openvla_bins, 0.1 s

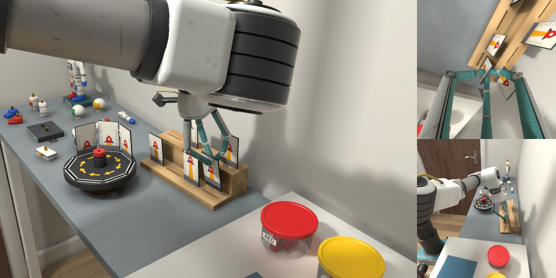R 6 47 947, 19 75 63, 68 -57 47, 0, tips 0 -8 199, 4 3 199, -4 3 199. Base. Camera 583, 4 -89 -45

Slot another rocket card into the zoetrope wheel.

128 124 126 128 128 128 24 128 128 128 128 128 128 128 128 128 128 128 128
